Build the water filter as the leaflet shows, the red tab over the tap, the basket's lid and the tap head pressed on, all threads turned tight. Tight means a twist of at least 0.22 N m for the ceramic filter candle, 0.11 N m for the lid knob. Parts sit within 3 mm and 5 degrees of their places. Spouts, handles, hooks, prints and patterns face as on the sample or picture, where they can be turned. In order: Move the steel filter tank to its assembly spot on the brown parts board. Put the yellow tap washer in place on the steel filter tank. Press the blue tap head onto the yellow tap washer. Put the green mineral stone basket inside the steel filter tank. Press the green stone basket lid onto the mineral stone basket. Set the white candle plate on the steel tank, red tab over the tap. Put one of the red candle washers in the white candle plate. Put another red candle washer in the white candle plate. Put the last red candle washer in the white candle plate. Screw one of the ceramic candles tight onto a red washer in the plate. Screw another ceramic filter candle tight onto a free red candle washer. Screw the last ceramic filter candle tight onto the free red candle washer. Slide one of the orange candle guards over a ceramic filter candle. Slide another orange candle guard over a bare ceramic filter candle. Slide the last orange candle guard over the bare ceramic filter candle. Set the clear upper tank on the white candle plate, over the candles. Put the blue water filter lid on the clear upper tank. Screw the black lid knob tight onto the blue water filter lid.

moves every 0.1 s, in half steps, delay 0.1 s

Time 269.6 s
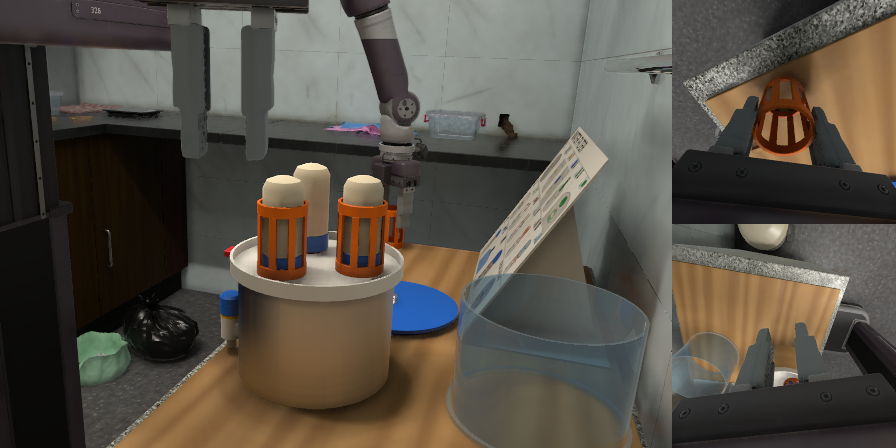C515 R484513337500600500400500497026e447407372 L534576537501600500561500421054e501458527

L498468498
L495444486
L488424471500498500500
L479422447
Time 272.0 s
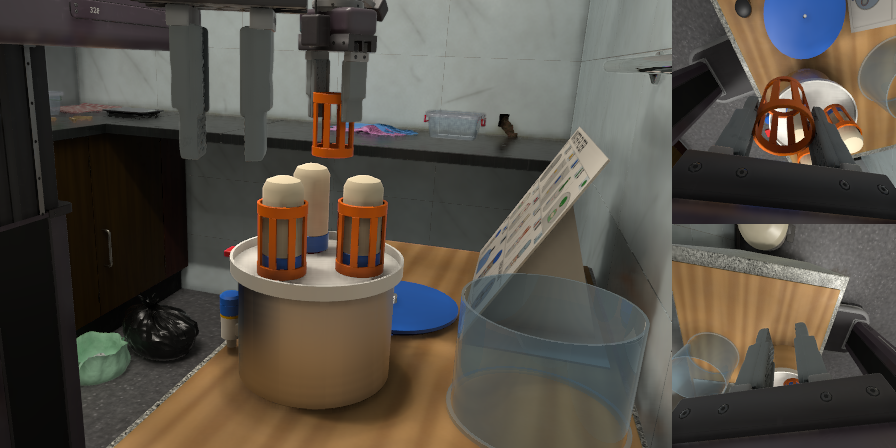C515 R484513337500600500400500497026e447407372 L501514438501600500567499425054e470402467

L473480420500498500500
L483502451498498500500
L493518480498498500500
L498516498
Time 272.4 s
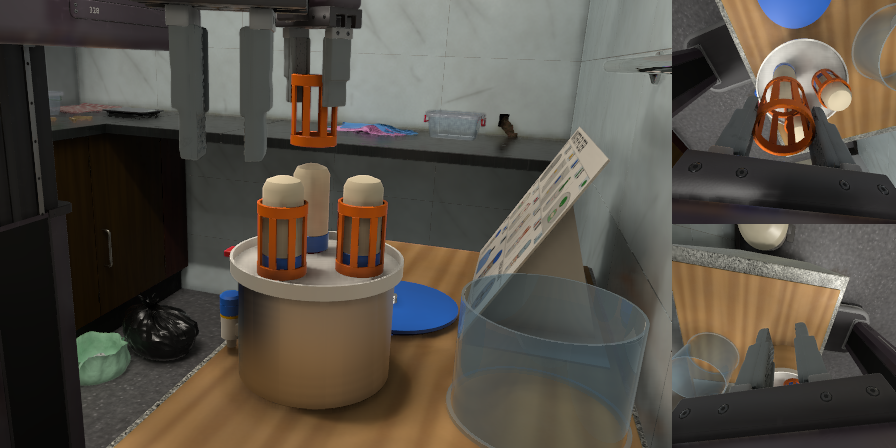C515 R484513337500600500400500497026e447407372 L496511422501600500568500427054e465403460

hold
hold
hold
hold
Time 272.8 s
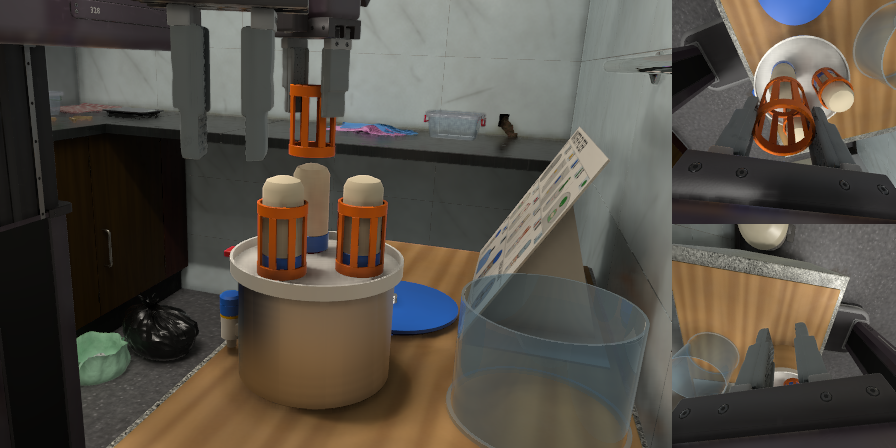C515 R484513337500600500400500497026e447407372 L496513421501600500568499427054e466404459

hold
hold
L500500506
hold
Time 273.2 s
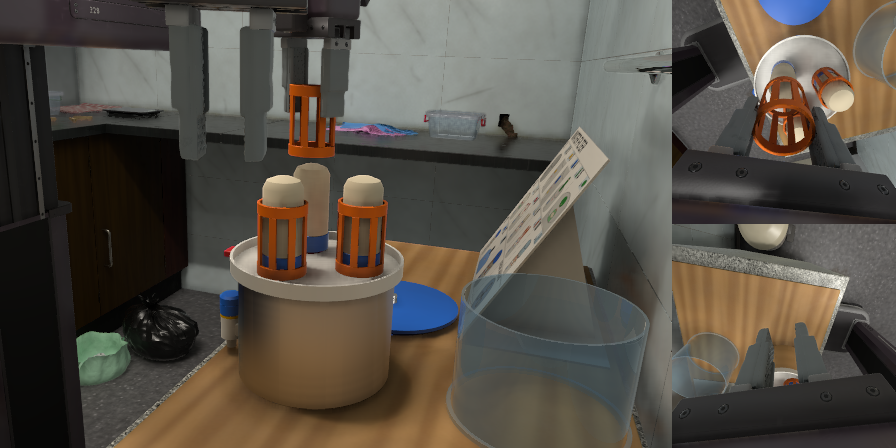C515 R484513337500600500400500497026e447407372 L496513421501600500568499427054e466404459

L498498504
hold
hold
L498510504
L500524504
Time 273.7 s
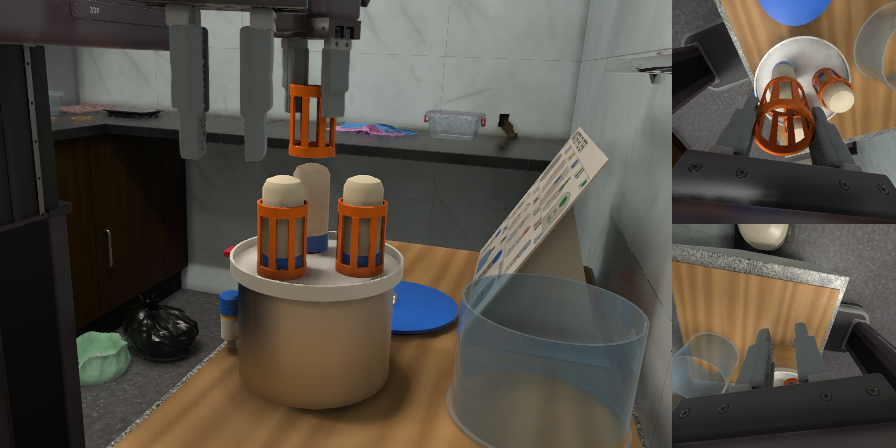C515 R484513337500600500400500497026e447407372 L496513421501600500568499427054e466404459

L500544504500500500500
L500560504
L498572504
L498570502
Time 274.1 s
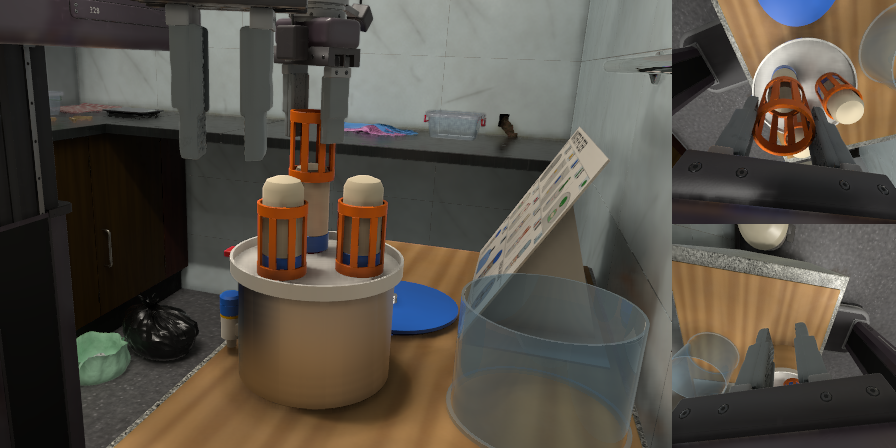C515 R484513337500600500400500497026e447407372 L496522422500600500568500427054e469411456

L498554502
L498534504
L498516504
hold
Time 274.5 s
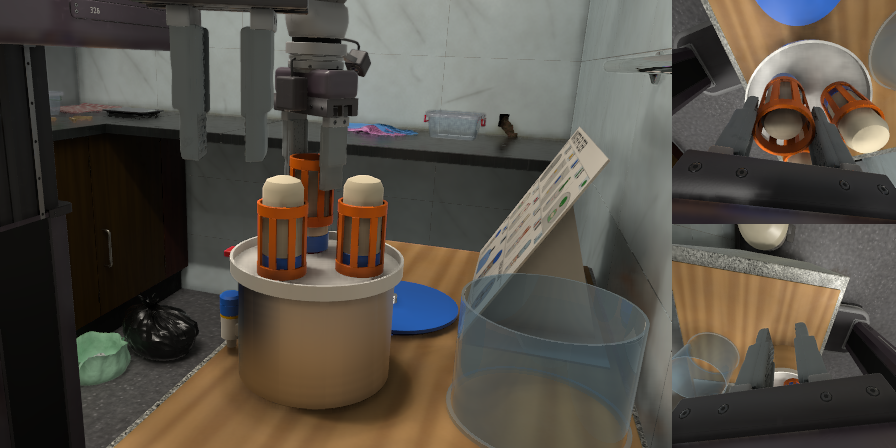C515 R484513337500600500400500497026e447407372 L496534422501600500568500427054e471419453

hold
hold
L498498502
L498502502
L498506502
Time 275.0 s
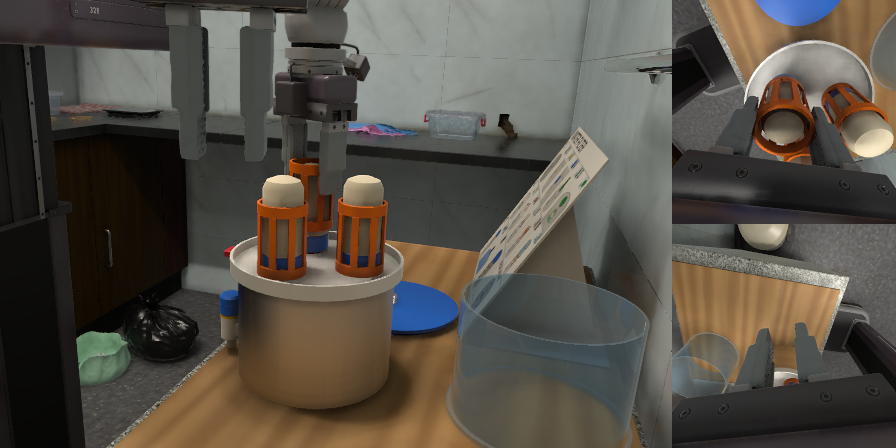C515 R484513337500600500400500497026e447407372 L496535422501600500568500427054e471420453

L498512502
L498518502
L500524502
L500524502
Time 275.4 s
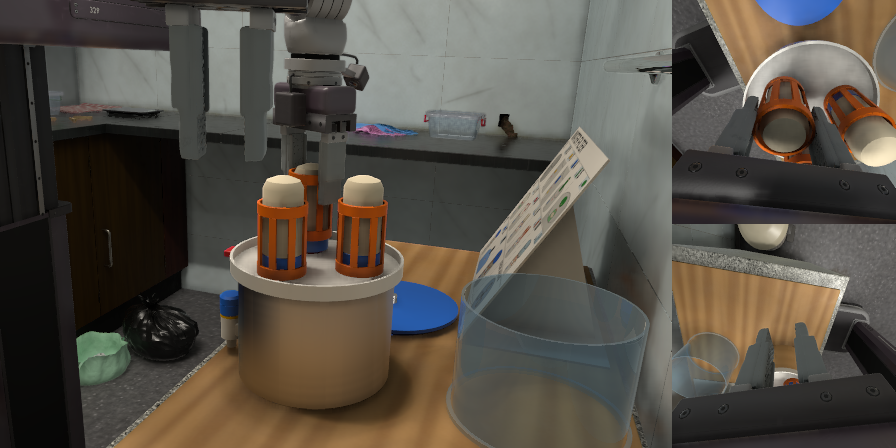C515 R484513337500600500400500497026e447407372 L496539422501600500568500427054e472422452

L498522502
L498512502
hold
hold
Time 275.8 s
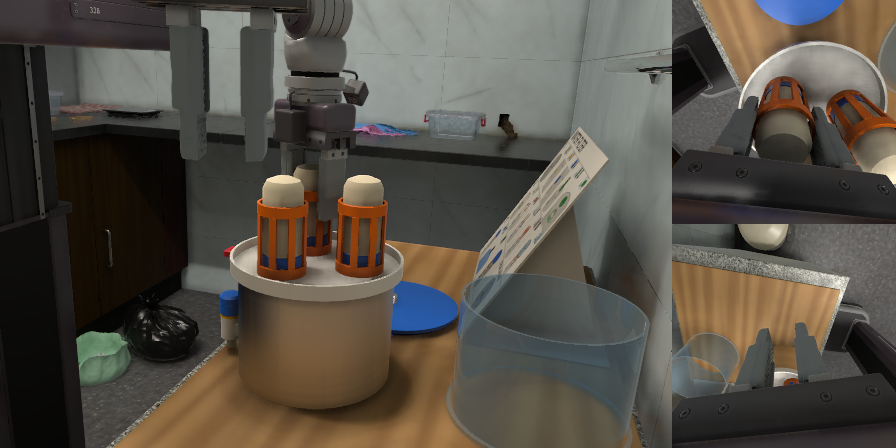C515 R484513337500600500400500497026e447407372 L496543422501600500568500427054e473426451

L498498504500500500510
hold
hold
hold
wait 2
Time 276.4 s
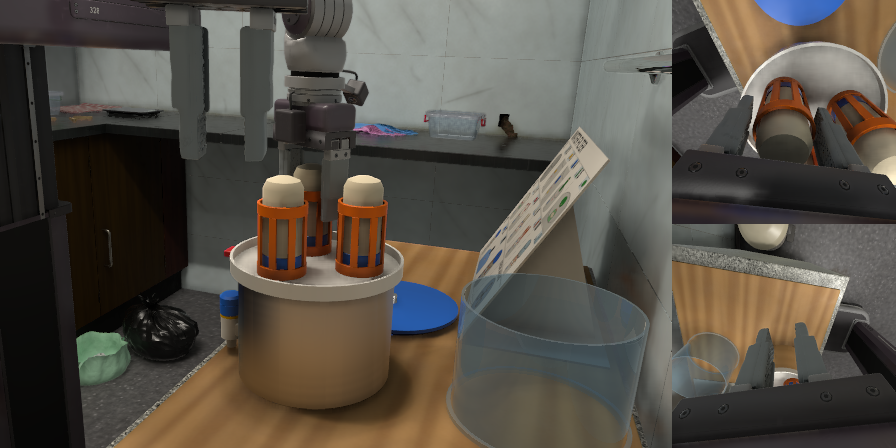C515 R484513337500600500400500497026e447407372 L496543422501600500568500427064e473426451

R507502512 L498486502
R518508523 L498470502
R535518540500502500500 L500450502
R550528555 L500436502500500500497
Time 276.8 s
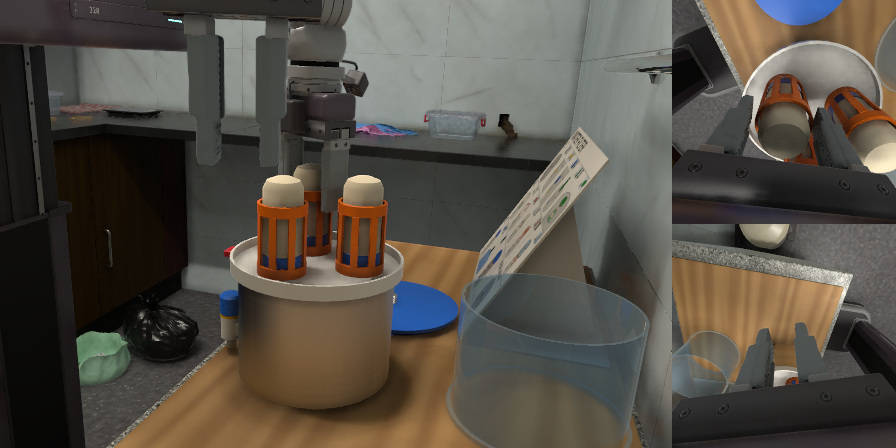C515 R487514340500600500400500497026e449408373 L496539422501600500568500427064e472424451

R563534568500504498500 L500428504
R569536574 L503430510500500500492
R571538576500504498500 L520446537
R571538576500504498500 L540466568500500502495
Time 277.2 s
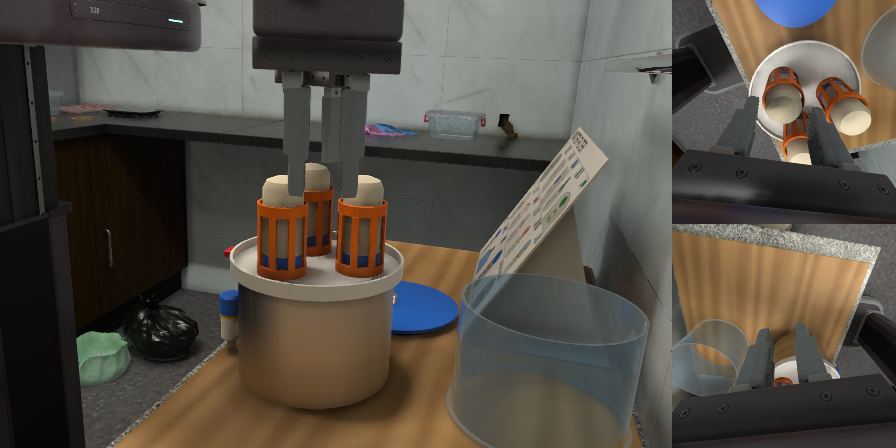C515 R499521352500600500400500499026e458414379 L496526422501600500568499427053e469413455

R571538576500504496500 L552492585
R571540578 L556514591502498500495
R571540576500502498500 L556526593
R569540574500504498500 L554530591500500500496
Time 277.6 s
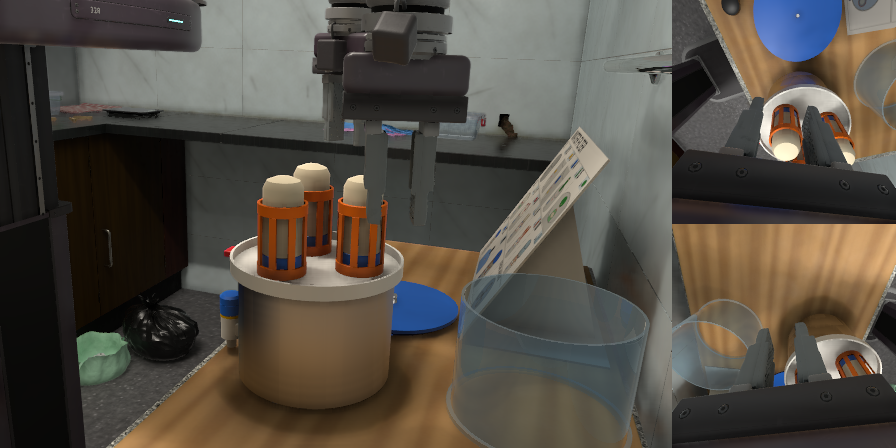C515 R516531370501600499400501502026e468424387 L508524441501600500569499427043e476409465

R567542574 L554532591500500500500
R567546572502502496500 L554534591502498498495
R558550562502504496500 L554538591
R543554549500504496500 L554540587500500498493
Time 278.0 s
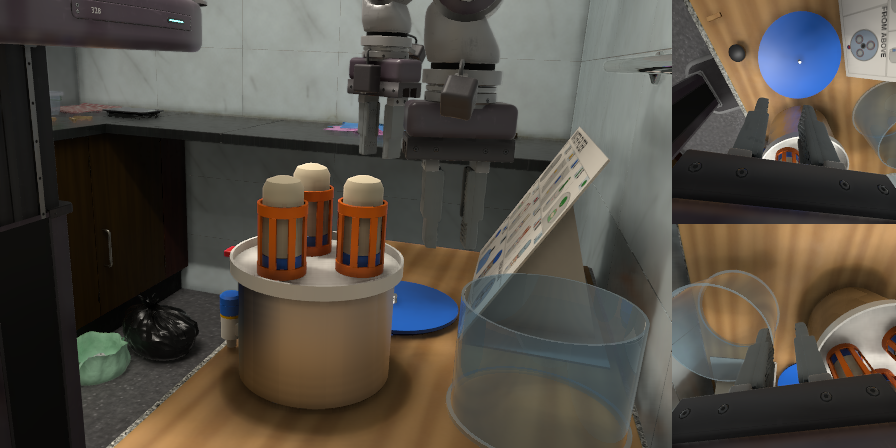C515 R531541385502600500400502504026e476438396 L520531460500600500569500428034e485413475

R524546527500504496500 L547544577500500500500
R509532507 L538546562
R500516500 L520542537
R496504498 L507532514
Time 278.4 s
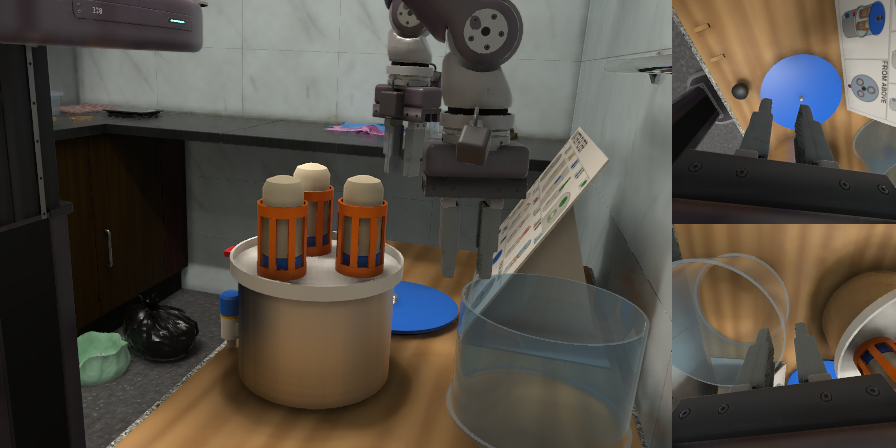C515 R536550390503600499400503506026e479451400 L530540474500600499569500428027e494422484

L498518502
hold
hold
hold
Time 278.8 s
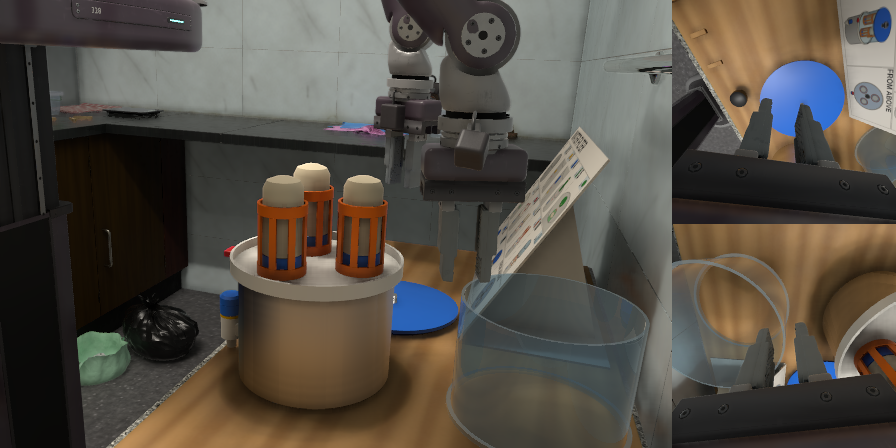C515 R536550390503600500400503506026e479451400 L530544475500600500569500428027e496426485

hold
hold
hold
L498498498
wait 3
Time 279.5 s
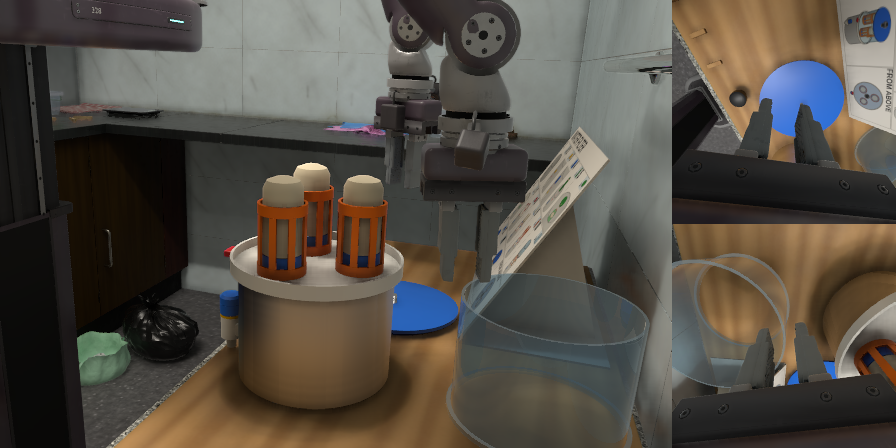C515 R536550390503600500400503506026e479451400 L530544475500600500569500428027e496426485

R498506502
R498518504
R500534504
R500548504500498498500
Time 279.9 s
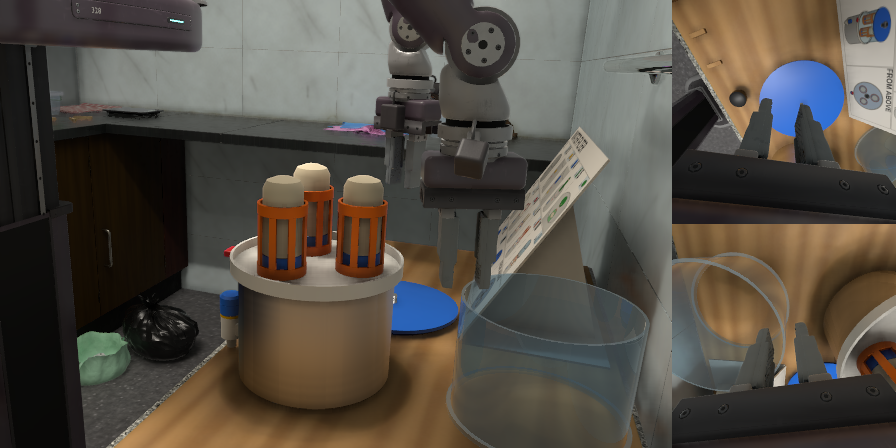C515 R536552390503600500400503506026e479453400 L530544475500600500569500428027e496426485

R500556504
R500554502
R500540500
R498524500
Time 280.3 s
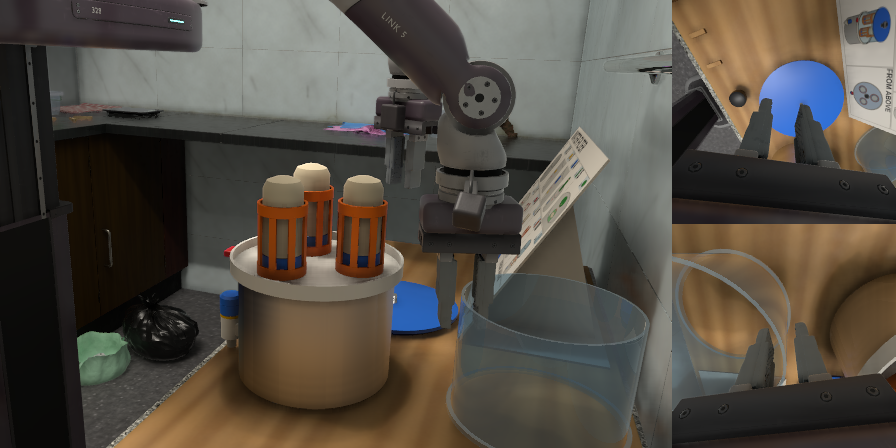C515 R537565391503600500400503505026e478466401 L530544475500600500569500428027e496426485

R496508500
R496500500
hold
R496498500500500500474
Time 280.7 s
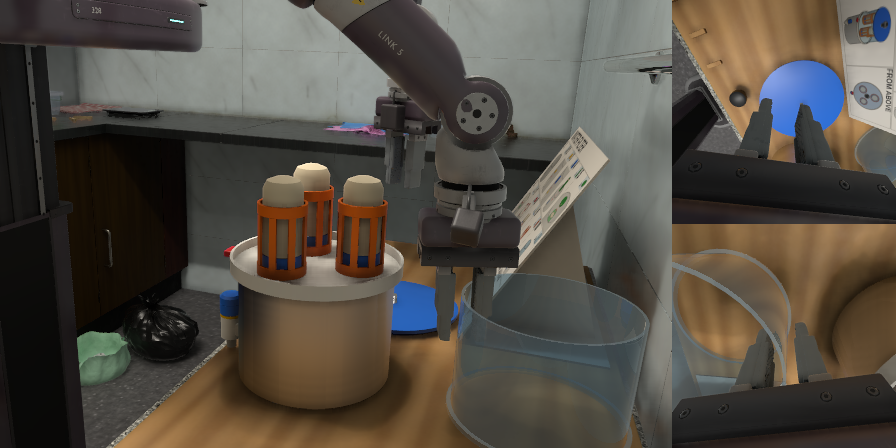C515 R537567391504600500400504506026e477471401 L530544475500600500569500428027e496426485

hold
hold
hold
hold
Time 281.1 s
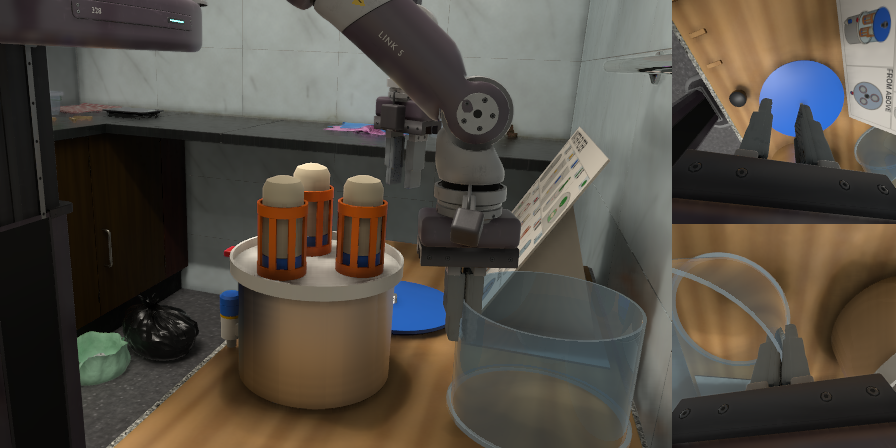C515 R536567391503600500400503505006e477471401 L530544475500600500569500428027e496426485

hold
R498490500
R498480500
R498472502
R494466504
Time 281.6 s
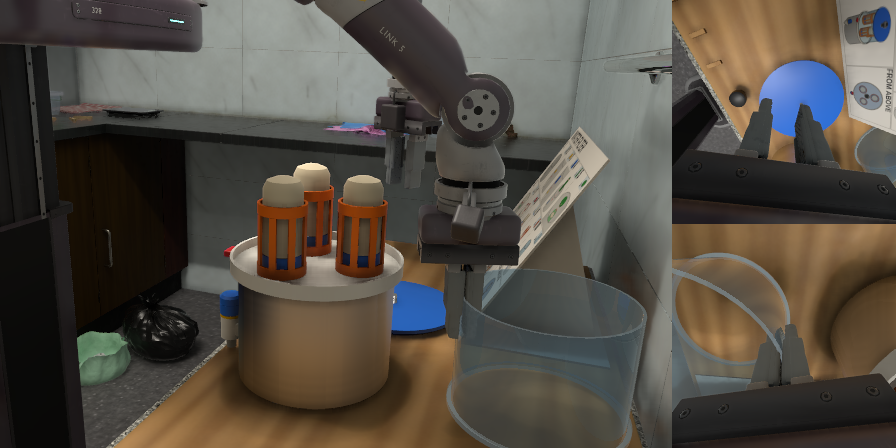C515 R536565390503600500400503505006e478469401 L530544475500600500569500428027e496426485

R493438510
R489412517
R487396519500500500500
R485390519
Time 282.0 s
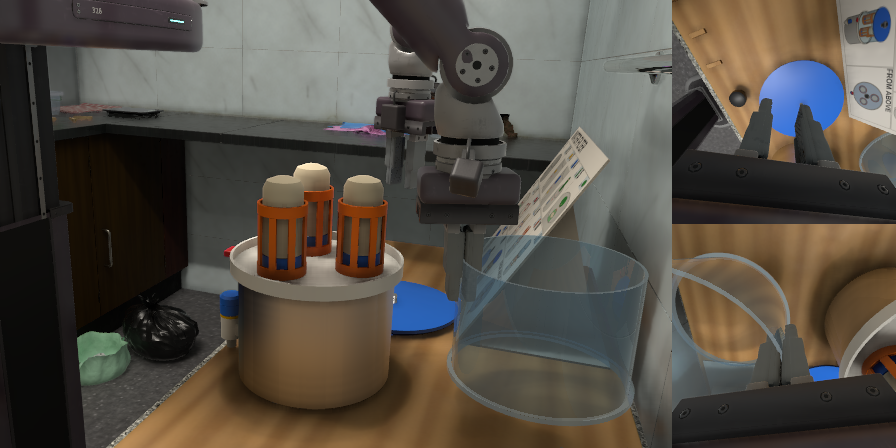C515 R535554393504600500400504505006e479453402 L530544475500600500569500428027e496426485

R485388519
R485388519500500502500
R479390519
R473390522
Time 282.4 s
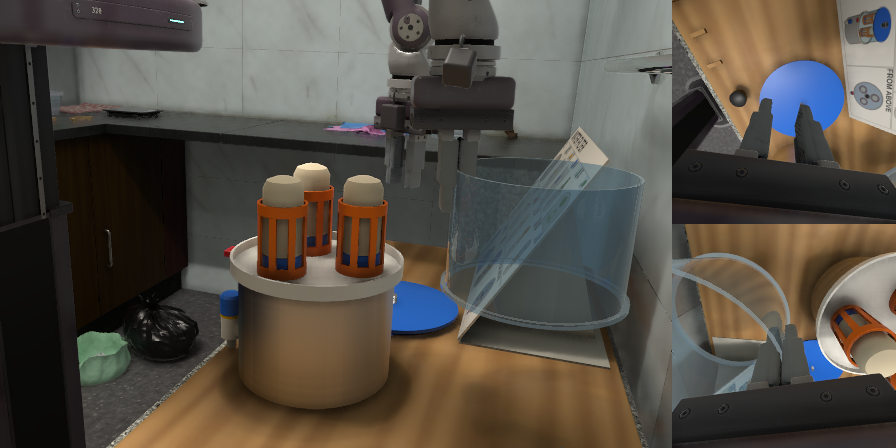C515 R533534396503600499400503506006e476431404 L530544475500600500569500428027e496426485

R460396525
R448404525
R434414526500500502500
R422424527
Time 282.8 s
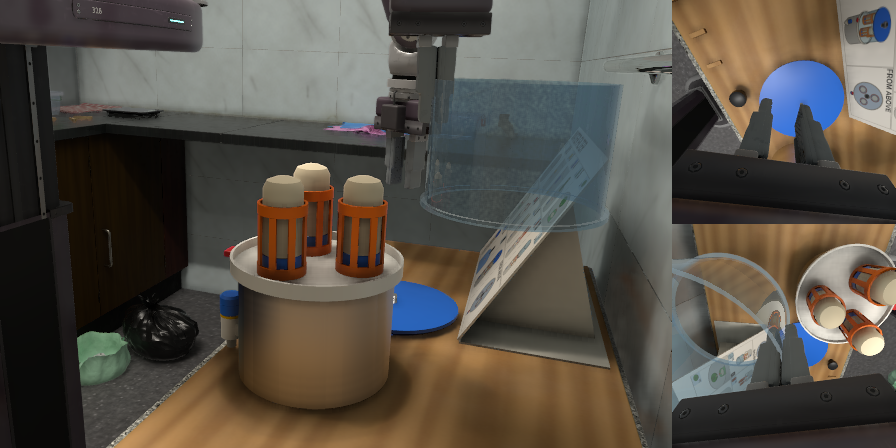C515 R524510402503600499400503506006e467411408 L530544475500600500569500428027e496426485

R410440528
R402456526
R395474521
R393488517502500502500
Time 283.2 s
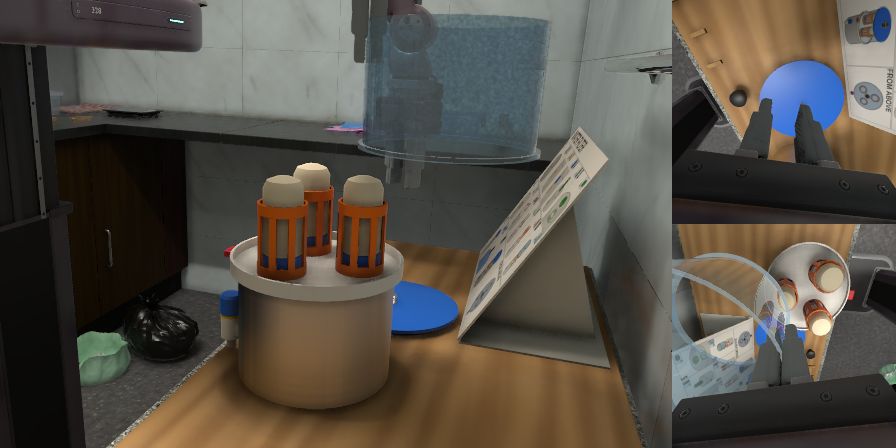C515 R506497407502600499400502506006e452394411 L530544475500600500569500428027e496426485

R395504513
R402514510500500502500
R418516507 L498498500
R436514506500500502500
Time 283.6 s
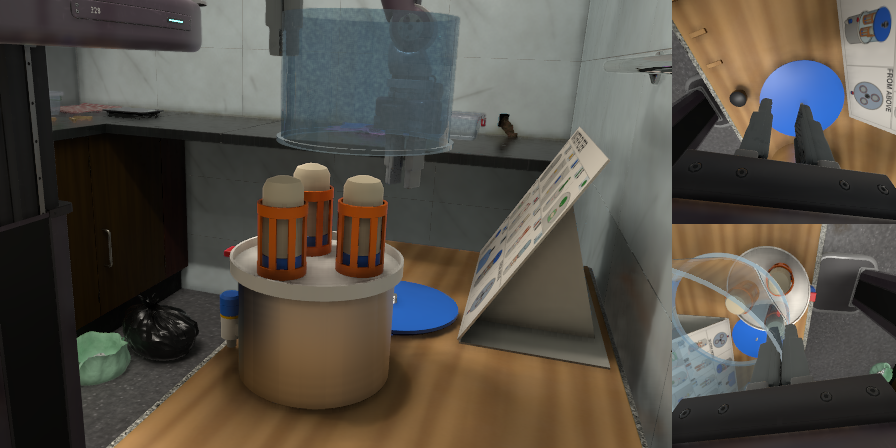C515 R487497410501600500400501506006e439387413 L530544475500600500569500428027e496426485

R460512505
R480512503
hold
R498500500
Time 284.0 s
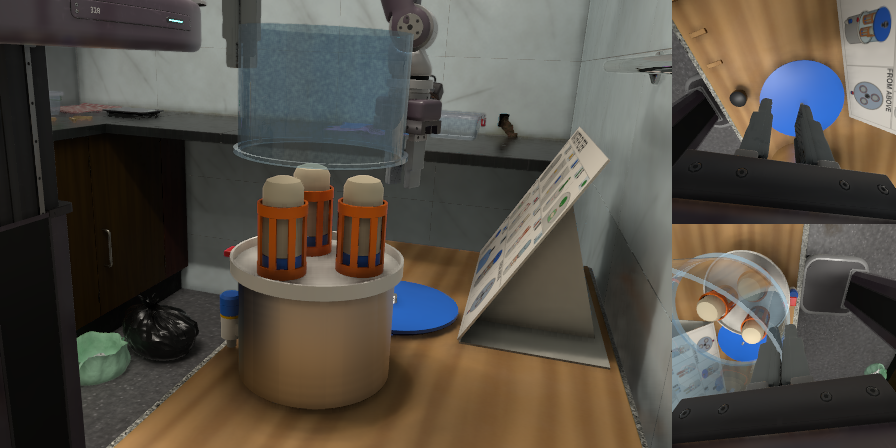C515 R475501411500600500400500506006e436386413 L530544475500600500569500428027e496426485

hold
hold
R496504500500500496500
R498514500
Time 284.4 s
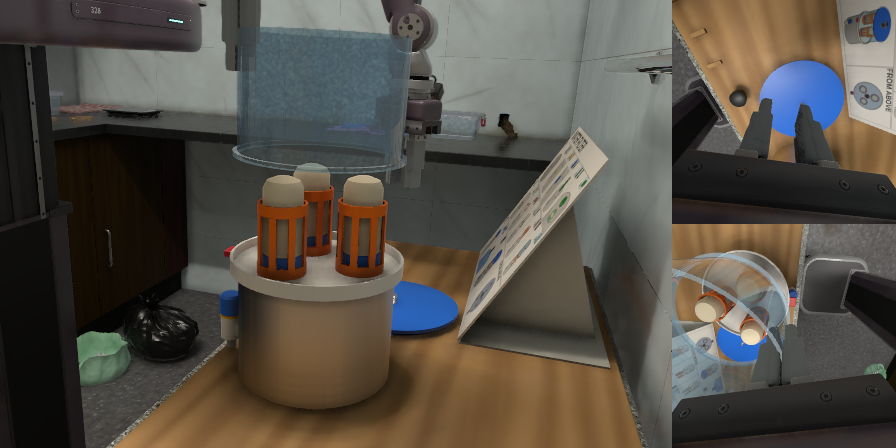C515 R475502411500600500400500506006e437386413 L530544475500600500569500428027e496426485

R496526500
R498536500500500496500
R498546500
R498552500
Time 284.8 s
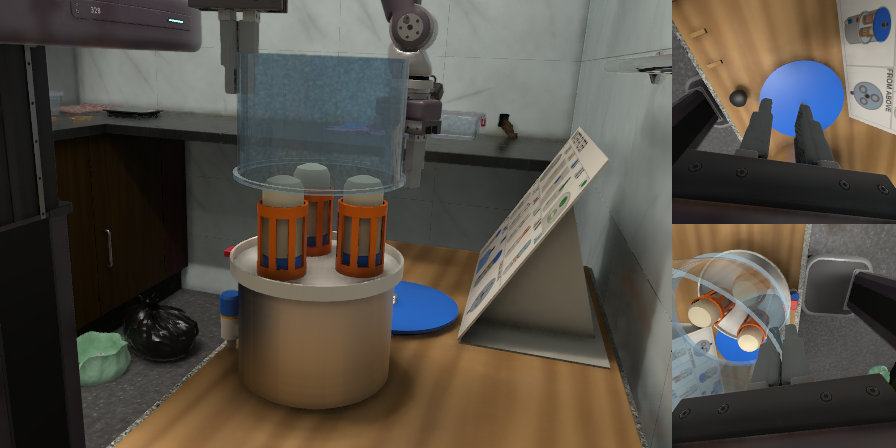C515 R475509411501600500400501506006e440390413 L530544475500600500569500428027e496426485

R498556500
R498556500
R498554500
R498546502
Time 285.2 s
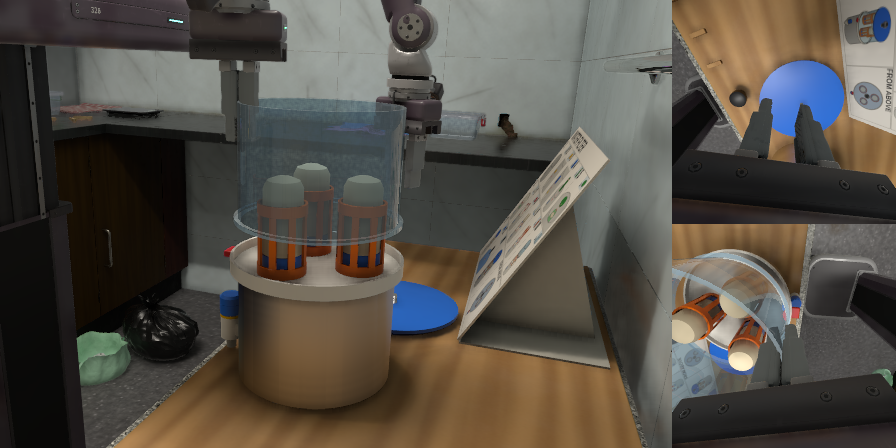C515 R475522411501600500400501506006e449398412 L530544475500600500569500428027e496426485

R496532502
R498518500
R496508500
R498500500
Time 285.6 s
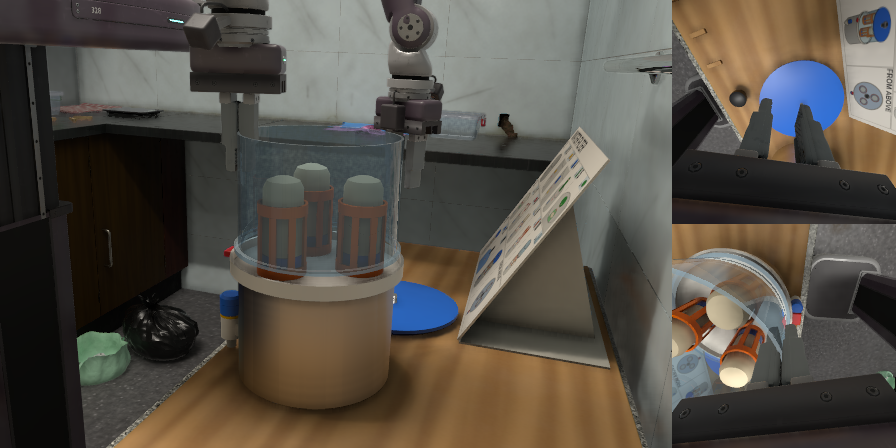C515 R475529411501600500400501506006e454404412 L530544475500600500569500428027e496426485

hold
hold
R500498500
R500500500
R498504498
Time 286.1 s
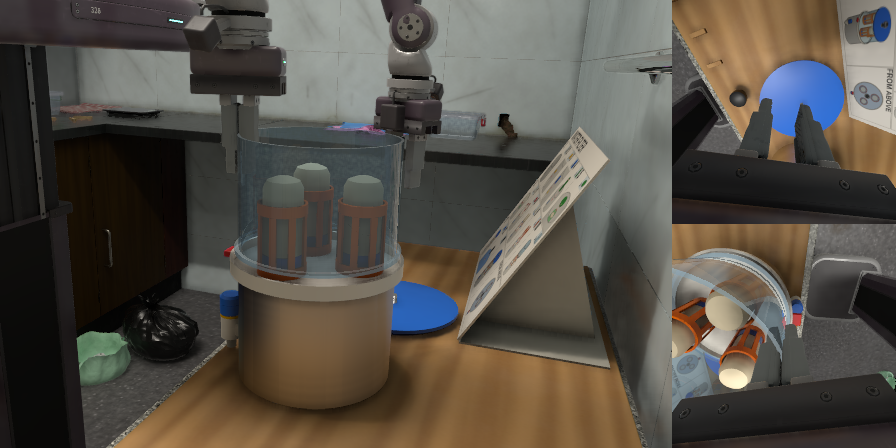C515 R475529411501600500400501506006e454405412 L530544475500600500569500428027e496426485

R498508500
R498510500
R498510500
R498510500
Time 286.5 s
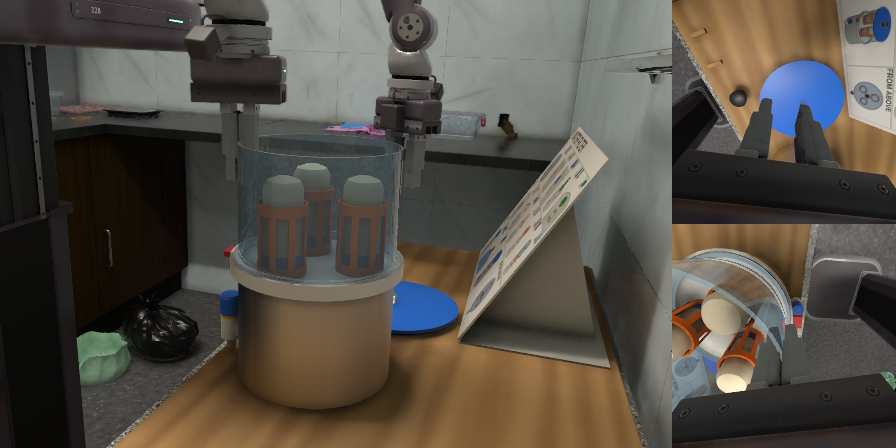C515 R475531411501600500400501506006e455406412 L530544475500600500569500428027e496426485

R498508500
hold
R498498500
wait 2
R498500500500500500514
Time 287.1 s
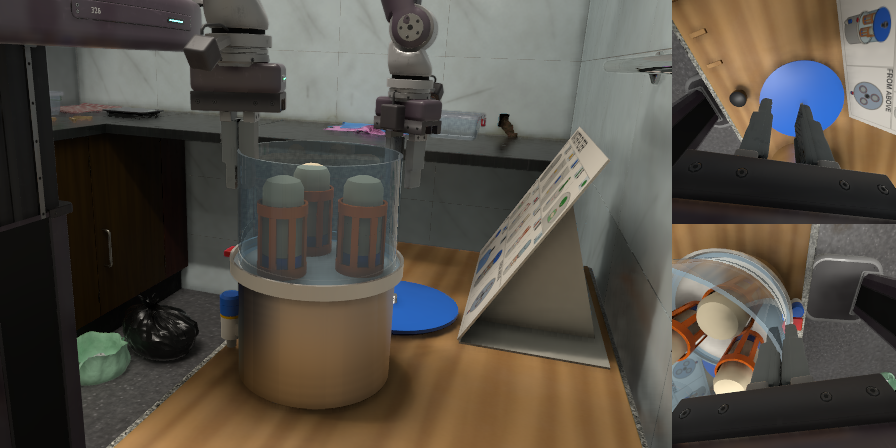C515 R475533411501600500400501506006e457408412 L530544475500600500569500428027e496426485

hold
hold
R498498500
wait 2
R498486500 L497508492
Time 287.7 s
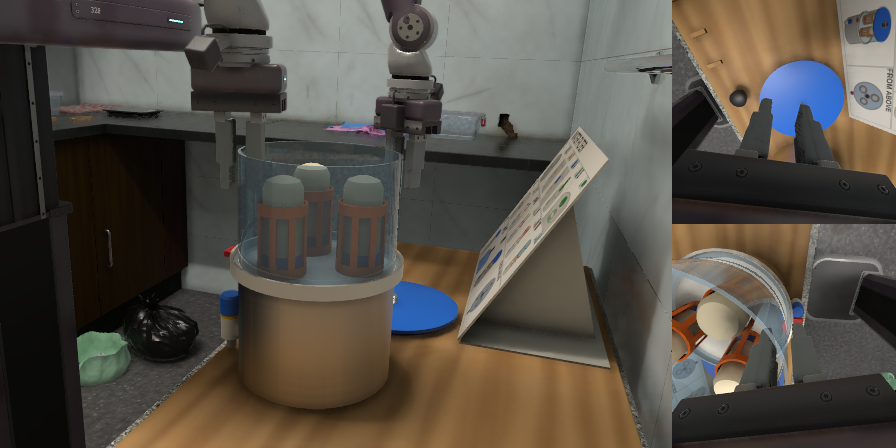C515 R475533411501600500400501506020e457408412 L530544475500600500569500428027e496426485

R498472500 L495522482
R498456500 L494544466
R498440498500500500503 L491564452
R495428490 L492578442
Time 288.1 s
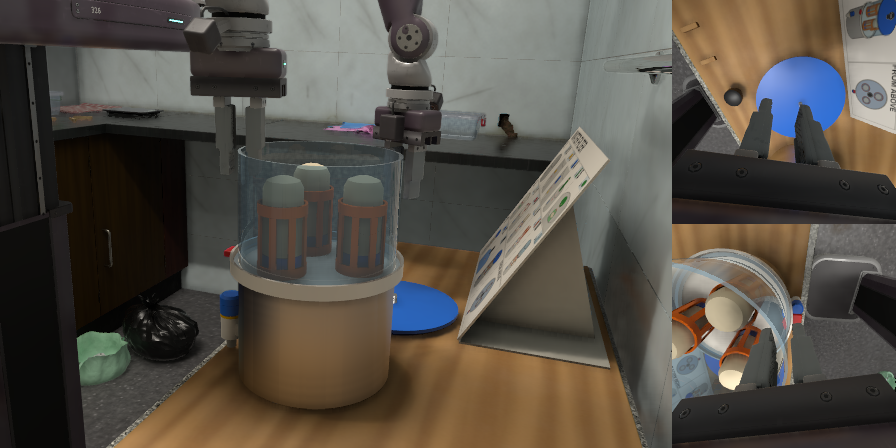C515 R475529411501600500400501506020e454404412 L530547472500600500569500428027e497431482

R494426476500500500503 L492584438
R489448447 L490582441
R484474415500500502503 L491574448
R483494399 L494556466
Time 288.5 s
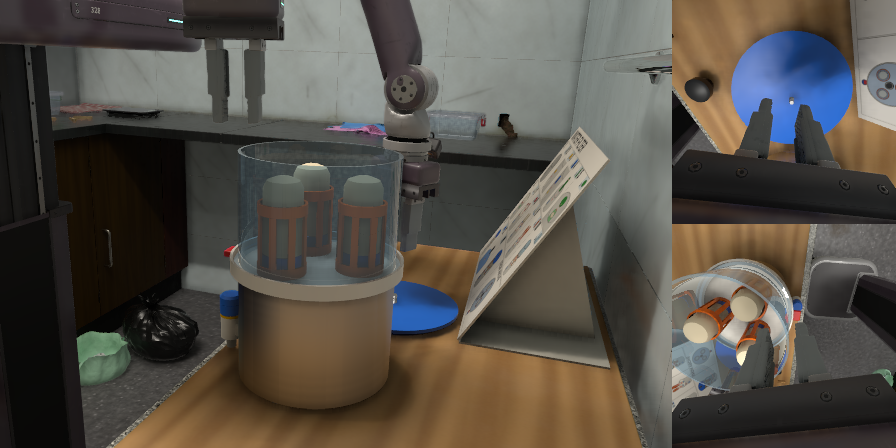C515 R474514405502600500400502506026e444393409 L528567459500600500569501428027e497449473

R483506395500500502503 L497536484
R481512395 L500518496
R481512397498500500503
R481510397
